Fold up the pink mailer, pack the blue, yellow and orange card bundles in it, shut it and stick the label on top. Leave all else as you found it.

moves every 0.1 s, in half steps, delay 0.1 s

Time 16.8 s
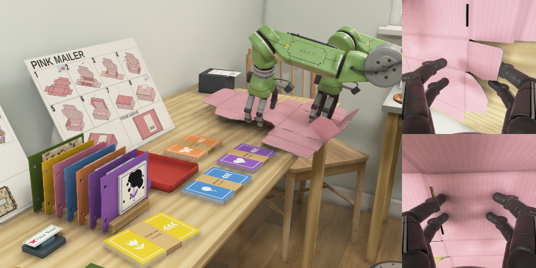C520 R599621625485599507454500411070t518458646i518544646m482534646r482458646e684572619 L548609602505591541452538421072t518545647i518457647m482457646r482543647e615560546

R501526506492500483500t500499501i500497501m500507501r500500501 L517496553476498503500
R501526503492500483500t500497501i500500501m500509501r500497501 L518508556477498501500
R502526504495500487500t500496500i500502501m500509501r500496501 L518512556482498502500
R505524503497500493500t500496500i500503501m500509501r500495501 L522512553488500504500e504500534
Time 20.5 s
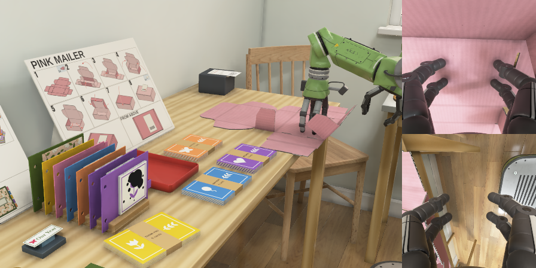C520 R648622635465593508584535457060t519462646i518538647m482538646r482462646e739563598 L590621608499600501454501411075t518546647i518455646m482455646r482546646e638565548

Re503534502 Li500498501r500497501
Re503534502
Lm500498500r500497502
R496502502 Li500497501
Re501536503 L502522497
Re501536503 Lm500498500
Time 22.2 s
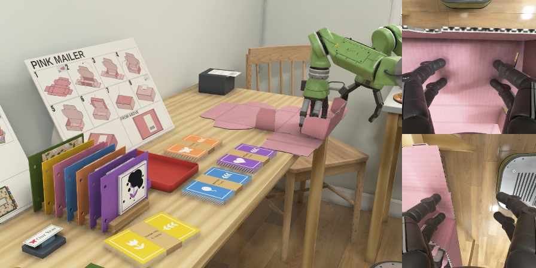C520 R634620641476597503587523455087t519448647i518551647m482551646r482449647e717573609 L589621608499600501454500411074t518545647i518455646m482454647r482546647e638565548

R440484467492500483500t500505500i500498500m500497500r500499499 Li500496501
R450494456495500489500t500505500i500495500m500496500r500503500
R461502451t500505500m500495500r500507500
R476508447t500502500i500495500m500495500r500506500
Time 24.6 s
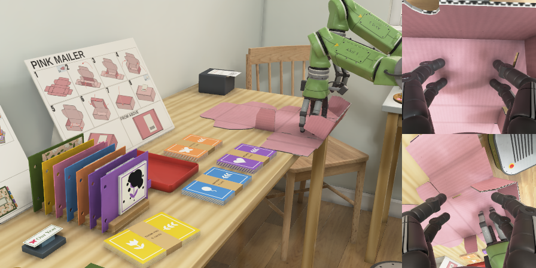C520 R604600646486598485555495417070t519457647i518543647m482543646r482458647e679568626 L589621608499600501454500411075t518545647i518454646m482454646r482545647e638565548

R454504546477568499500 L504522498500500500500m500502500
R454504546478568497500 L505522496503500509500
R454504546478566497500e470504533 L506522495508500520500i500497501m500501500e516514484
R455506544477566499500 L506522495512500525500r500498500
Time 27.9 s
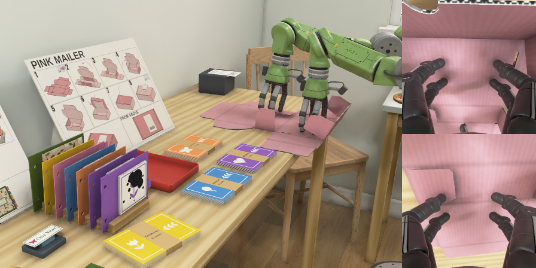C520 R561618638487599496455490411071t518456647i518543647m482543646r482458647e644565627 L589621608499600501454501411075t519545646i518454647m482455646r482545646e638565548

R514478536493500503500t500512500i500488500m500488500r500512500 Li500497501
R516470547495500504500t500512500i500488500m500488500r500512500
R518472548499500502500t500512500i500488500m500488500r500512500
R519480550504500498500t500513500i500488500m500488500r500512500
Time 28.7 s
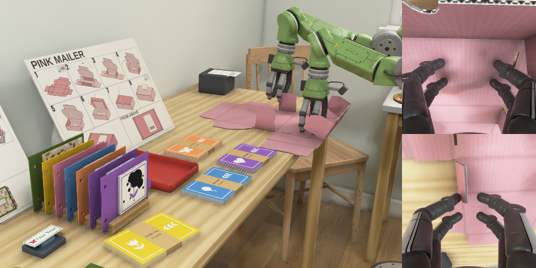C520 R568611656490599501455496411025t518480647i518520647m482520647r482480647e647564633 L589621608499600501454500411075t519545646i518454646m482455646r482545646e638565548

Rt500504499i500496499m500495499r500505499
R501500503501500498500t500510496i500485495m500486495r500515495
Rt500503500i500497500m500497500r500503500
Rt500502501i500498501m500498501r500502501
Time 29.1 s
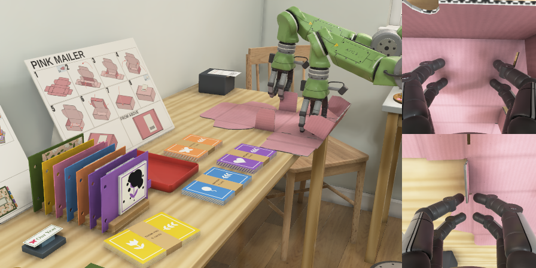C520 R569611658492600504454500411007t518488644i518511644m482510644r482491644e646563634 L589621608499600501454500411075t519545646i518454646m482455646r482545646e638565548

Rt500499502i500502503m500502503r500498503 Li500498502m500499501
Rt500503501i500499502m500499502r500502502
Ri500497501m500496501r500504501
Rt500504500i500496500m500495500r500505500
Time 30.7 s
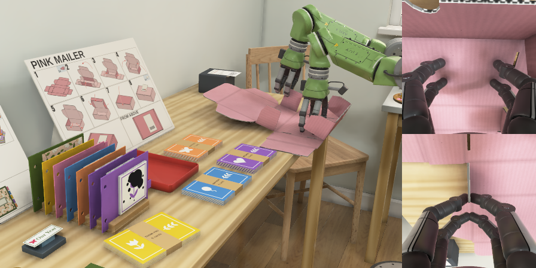C520 R574607656478597512454500411000t518494646i518507646m482505646r482496646e656570630 L589621608499600501454500411075t519545646i518454647m482454647r482545646e638565548

R542488478513500523500
R543494476513500523500 Lm500499499r500500501
R543500476511500522500
R543506476511500522500
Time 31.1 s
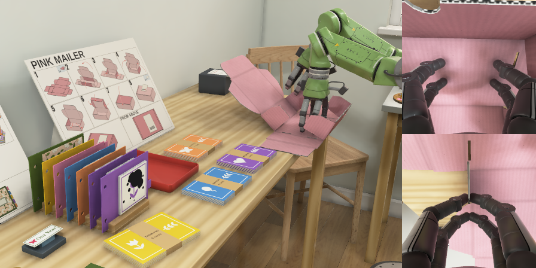C520 R582604652460589521454500411000t518494646i518507646m482505646r482496646e673578624 L589621608499600500453500412075t519545646i518454646m482454646r482545647e638565548

R543512476513500523500 Lm500500501
R543518476512500525500
R542522478510500524500
R535530480509500518500 Lm500501500
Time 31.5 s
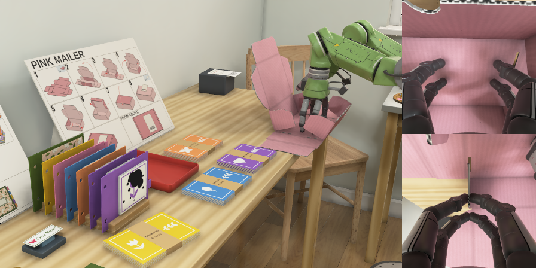C520 R590605648444578529454500411000t518494646i518507646m482505646r482496646e693583619 L589621608499600500453500412075t519545646i518454646m482453646r482546647e638565548

R528534483507500515500 L502518497t500503500i500494501m500499500r500503501
R517528490 L502494497
L501462496t500497500i500502501m500503500r500498500
L490426493t500489500i500511500m500509500r500490499
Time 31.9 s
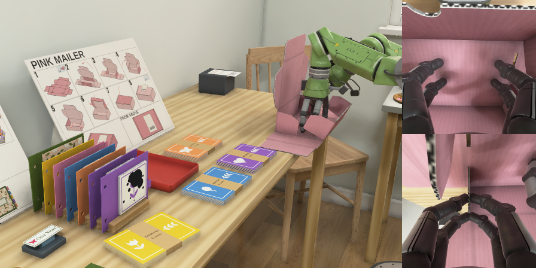C520 R595609645438571532454500411000t518494645i518507646m482505646r482496646e707584617 L590621608499600500453500411080t519547646i518452647m482453646r482547647e638565548

L480408486t500487500i500511499m500512500r500490499
L471420471t500488500i500511499m500512500r500489499
L462440452t500489500i500512500m500512500r500488500
L453466431t500489500i500512500m500512500r500488500
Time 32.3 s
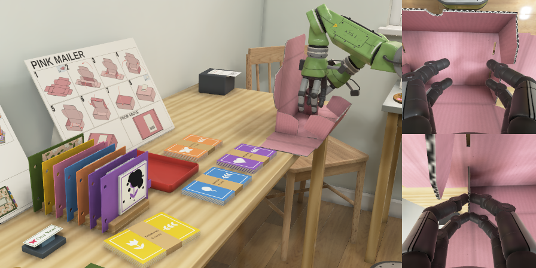C520 R595609645437571532454500411000t518494645i518507646m482505646r482496646e708583617 L585603603499600500454500411055t519534646i518463646m482465647r482536646e636558548

L450482425t500496500i500512500m500511500r500488500
L467494449t500495500i500505500m500505500r500495500
L487498479t500497500i500505500m500504500r500496500
Li500504499m500504499r500497499
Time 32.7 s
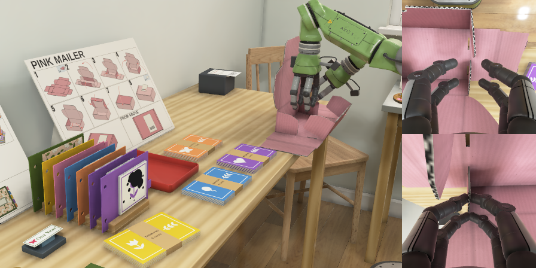C520 R594609645438571532454500411000t518494645i518507646m482505646r482496646e708583617 L577600591500600500454500411035t519526646i518474646m482475647r482525646e635556544

Lt500490497i500514496m500515496r500486496
Lt500498500i500503500m500503500r500498500
Lt500501501i500498501m500497501r500502501
Li500494502
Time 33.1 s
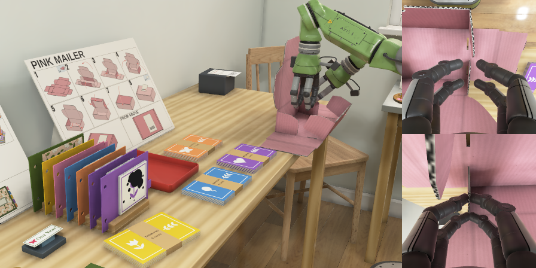C520 R595609645438571532454500411000t518494645i518507646m482505646r482496646e708583617 L577600591500600500454500411021t519519645i518482645m482484645r482518645e635556544

hold
Rt501520489i499470482 Lt500501500
Ri499470482
Ri499470482
Ri499470482
Ri499470482e503484499 L500516500t500498500i500501500m500501500r500499500
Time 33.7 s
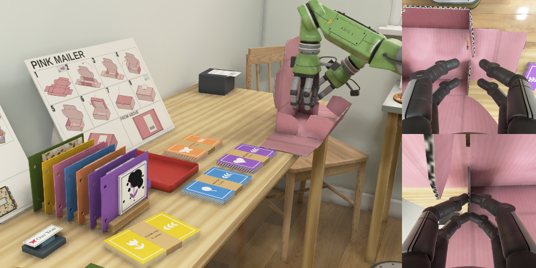C520 R594609645438571532454500411000t518494645i518507646m482505646r482496646e708583617 L577600591500600500454500411030t519523647i518477646m482477646r482523646e635556544

Ri499470482 L500542500t500494498i500508498m500509498r500492498
Ri499470482 L500562500501500498500t500498500i500501500m500502500r500499500
Ri499470482 L502570501t500496500i500504500m500504500r500496500
Ri499470482 L500554500t500497501i500502501m500502501r500498501
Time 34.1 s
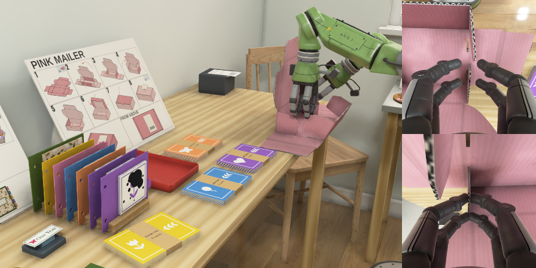C520 R595609645438571532454500411000t518494645i518507646m482505646r482496646e708581617 L577607591501600500454500411022t519519646i518481645m482482646r482519645e635559544

Ri498470482
Ri498470482 L500506500t500495498i500507498m500507498r500493498
Ri498470482 Lt500488495i500518493m500518493r500482493
Ri498470482 Lt500496500i500503500m500504500r500497500
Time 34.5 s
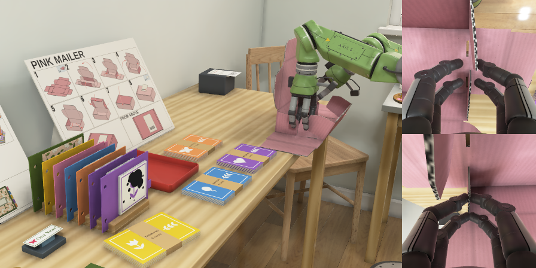C520 R594609645438571532454500411000t518494645i518507646m482505646r482496646e708581617 L577615591501600500454500411016t519516646i518484646m482484646r482516646e636562543

Ri498470482 Li500500502m500501502r500500502
Ri498470482 Lt500503501i500497502m500498501r500502501
Ri498470482 Lt500491496i500513494m500514494r500486494
Ri498470482 Lt500482491i500526486m500526486r500474486
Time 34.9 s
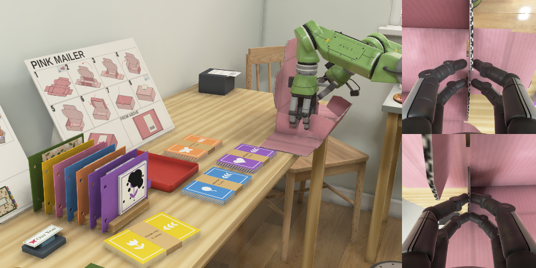C520 R594609645438571532454500411000t518494645i518507646m482505646r482496646e708581617 L577615591501600500454500411007t519512646i518489646m482490646r482512646e636562543

Ri498470482 Lt500499502i500500502m500497502r500504502
Ri498470482 Lt500499500i500502500m500504499r500496499
Ri498470482 Lt500491496i500514494m500515493r500485493
Ri498470482 Lt500482489i500526483m500527483r500472483
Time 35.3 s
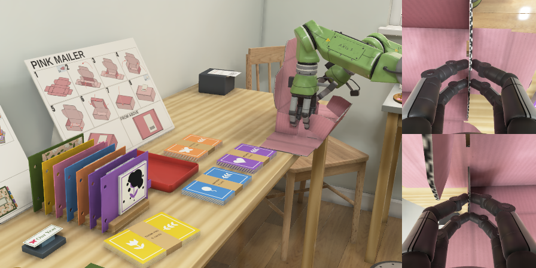C520 R594609645438571532454500411000t518494645i518507646m482505646r482496646e708581617 L577614591500600500454500411001t519509646i518492645m482492645r482509645e636562543

Ri498470482 Lt500483490i500525485m500526484r500474484
Ri498470482 L501506506i500523486r500475485
Ri498470482 L500516514
Ri498470482 L503528521502500504500m500524485
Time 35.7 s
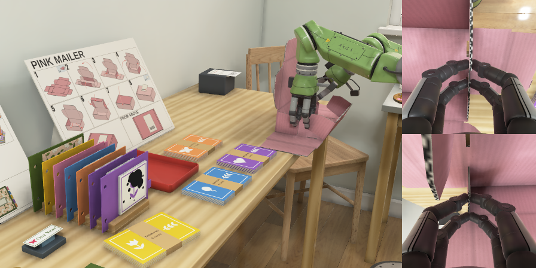C520 R594609645438571532454500411000t518494645i518507646m482505646r482496646e708581617 L577615592500600500454500411000t519507644i518495644m482494644r482507644e636562543

Ri498470482 L506538519505500511500m500524486
Ri498470482 L510546514507500515500
Ri498470481 L509552504509500516500
Ri498470481 L509554497509500516500
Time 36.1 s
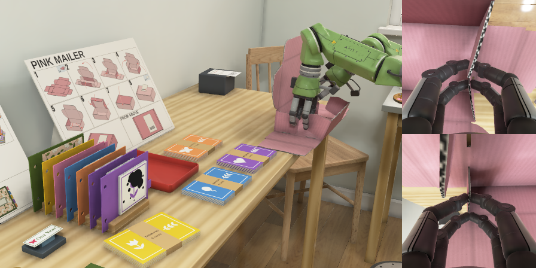C520 R595609645437571532454500411000t518494646i518507646m482505646r482496646e708581617 L578617596492600504454500411000t518507644i518494644m482496642r482508643e639565542

Ri498470482 L510548492509500516500
Ri498470482 L510546490507500512500m500523488r500476488
Ri498470481
Ri498470481 L508536491497502498500
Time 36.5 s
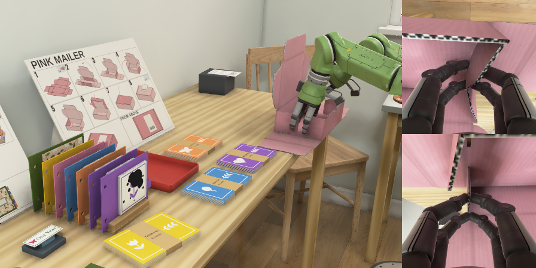C520 R595609645437571532454500411000t518494645i518507646m482505646r482496646e708581617 L577620596477597512455501411000t518507644i518494644m482495642r482508642e646569536

Ri498470481
Ri498470482
R497502501500500500500i498470482
Ri498470482
Ri498470481
Ri498470481
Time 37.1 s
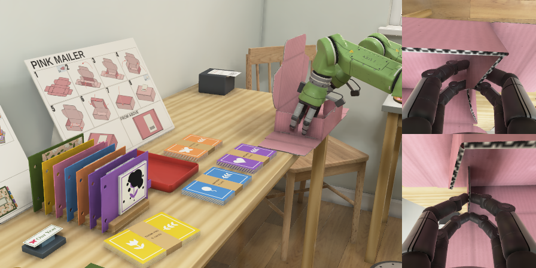C520 R595609645437571532454500411000t518494646i518507646m482505646r482496646e708581617 L577620596476596513454500411000t517507644i518494644m482495642r482508642e647570535

R497500501i498470481
Ri498470481
Rm500470480r500530480
Rm500471480r500529480
Rt500514492i500478488m500480487r500521487
Rt500504498i500493497m500496497r500504497
Rt500499500i500501500m500504500r500496500
Rt500499500i500501500m500505501r500495501
Rt500498500i500502500m500505501r500495501
R498502499t500498499i500502499r500496500
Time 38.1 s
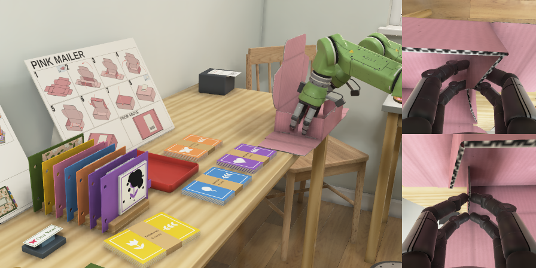C520 R595609645437571532454500411001t518492646i518509646m482508646r482492646e708581617 L577620596476596513454500411000t517507644i518494644m482495642r482508642e647570535

Rt500493500i500506500m500507500r500492500
Rt500493500i500506500
Rt500495501m500505500
hold
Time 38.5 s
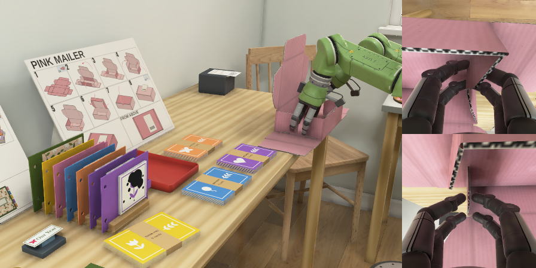C520 R595609645437571532454500411011t518486646i518513646m482514646r482486646e708581617 L577620596476596513454500411000t517507644i518494644m482495642r482508642e647570535

R500494500t500496500i500505500m500505500r500495500
R508470496499500497500t500490500i500510500m500510500r500490500
R519452494498500496500t500485500i500515500m500514500r500486500
R533466505487498487500t500482500i500518500m500517500r500483500
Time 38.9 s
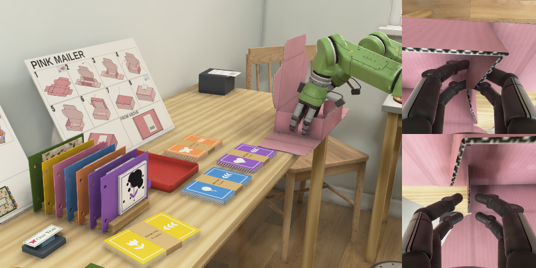C520 R595606645438571532454500411022t518481646i518519646m482520646r482480646e708581617 L577620596476596513454500411000t517507644i518494644m482495642r482508642e647570535

R543490522476498479500t500482500i500519500m500518500r500482500
R547500530471498475500t500482500i500519500m500519500r500481500
R549504531469498474500t500482500i500519500m500519500r500481500
R547504530469498474500t500482500i500519500m500519500r500481500
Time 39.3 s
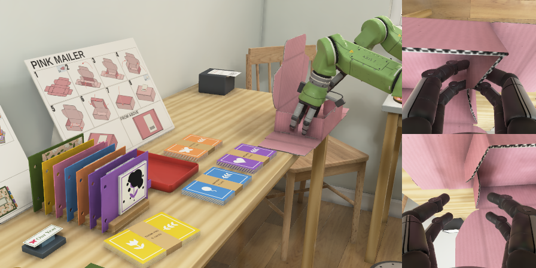C520 R604602648446582521455493411064t518459646i518540646m482540647r482460647e706579615 L577620596476596513454500411000t517507644i518494644m482495642r482508642e647570535

R549506531470498472500t500483500i500519500m500519500r500481500
R550508534470498472500t500482500i500519500m500519500r500481500
R551514542473498476500t500489501i500514500
R555528557474496482500t500492501
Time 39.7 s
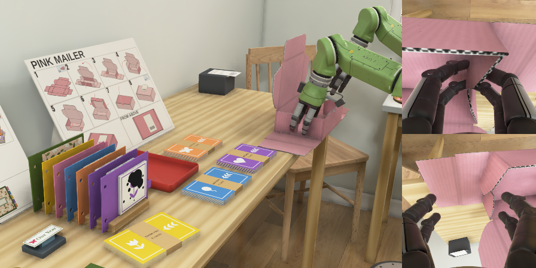C520 R615603654462593501454482413110t518437647i518563647m482563647r482437647e699577617 L577620596476596513454500411000t517507644i518494644m482495642r482508642e647570535

R561540571476496486500t500496500
R562546576479494488500r500499500
R562548579480494486500t500500499
R562546579480494486500
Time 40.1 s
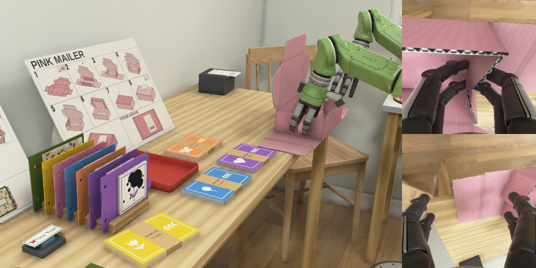C520 R628610667472594483455471415126t518429647i518571647m482570647r482430647e693575622 L577620596476596513454500411000t517507644i518494644m482495642r482508642e647570535

R560550575482496488500
R548562562487496491500
R532576541491498492500
R513588516496498495500
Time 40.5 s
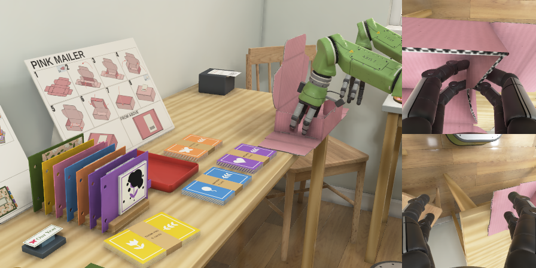C520 R640621682479593469456463418125t518429646i518571647m482570647r482429647e688572634 L577620596476596513454500411000t517507644i518494644m482495642r482508642e647570535

R495592489
R475582459
R466552443t500503500i500497500m500498500r500503500
R478488461499502502500t500505502i500494502m500494502r500506502
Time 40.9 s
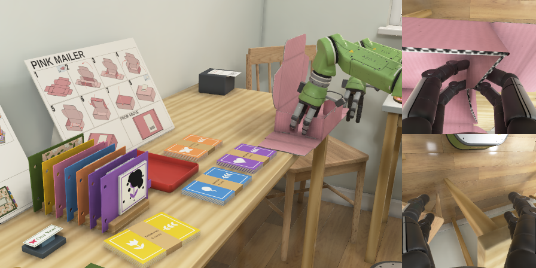C520 R640639681482592466456462419125t518429646i518571647m482570647r482429647e688577634 L577620597476596513454500411000t517507644i518494644m482495642r482508642e647570535

R493432485495502504500t500510503i500485504m500485504r500515504
R496412492492500504500t500518503i500474504m500473504r500526504
R491418484491500506500t500516502i500476503m500476502r500524503
R484426477489500505500t500518500i500473500m500474499r500527500
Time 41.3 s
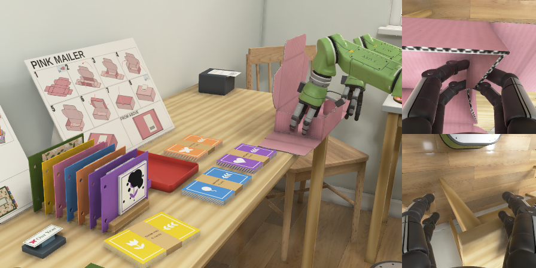C520 R638633676480591465456460420109t518437649i518562649m482561649r482438649e689576632 L577620596476596513454500411000t517507644i518494644m482495642r482508642e647570535

R480432469489500505500i500484498m500486498r500516498
R475436461489498505500t500516497i500478494m500482494r500522494
R473440455489496505500t500499497i500511496m500518496r500489496
R465444452494492508500t500490498i500521498m500531496r500479498
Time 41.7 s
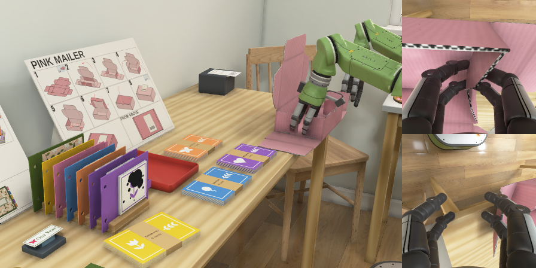C520 R635616670476588459458452423056t518459649i518531649m482527648r482469649e689571631 L578620596476596512454500411000t517507644i518494644m482495642r482508642e647570535

R459452453499486509500t500503499i500507499m500521499r500493499
R451460455502484508500t500503499i500502499m500515497r500498499e496474492 Le502508497
R444470457503484507500t500501499i500501499m500507499r500499499
R437484462t500495500m500500501r500495500
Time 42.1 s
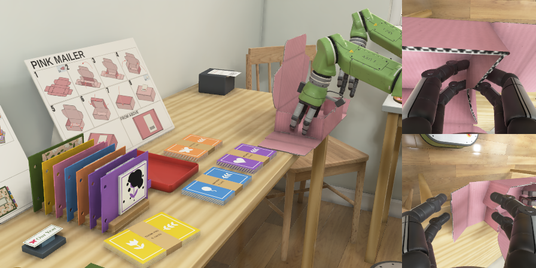C520 R627605660475586455467449420064t518460647i518540647m482547645r482460647e688567629 L578620596476596513454500411000t517507644i518494644m482495642r482508642e647570535

R430496467t500498500i500502500m500493502r500498500
R430508474497510498500
R439514480495518494500t500503500i500497500m500496501r500503500
R456510482496518492500t500501500i500499500m500499500r500501500
